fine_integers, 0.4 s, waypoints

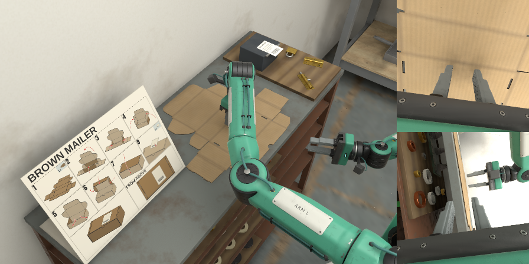R 468 -143 827, 88 47 -1, 1 1 100, 30. L 732 -45 850, 8 1 -100, 5 -100 0, 35. Base. Camera 157 809 1891, 44 -52 -74, -76 -65 0
46762,-14278,82678,9393,15737,15553,2976,73205,-4495,85015,-31318,-787,-1331,3479,0,0,0

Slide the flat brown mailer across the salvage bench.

46775,-14284,82664,9392,15737,15552,2976,73212,-4455,84293,-31319,-785,-1333,3479,-5,4,1
